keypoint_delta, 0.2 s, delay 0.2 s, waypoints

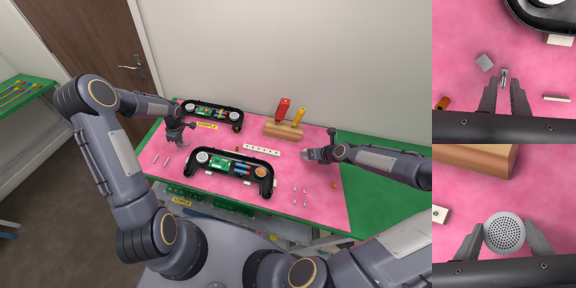R 439 639 433, -5 82 57, 100 0 9, 57. L -185 658 506, 0 100 -1, -25 -1 -97, 17. Base. Camera 716, 0 80 61, 100 0 0

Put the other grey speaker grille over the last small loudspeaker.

R467497472491499487466500505 L497502501499500502501499501 B500500500
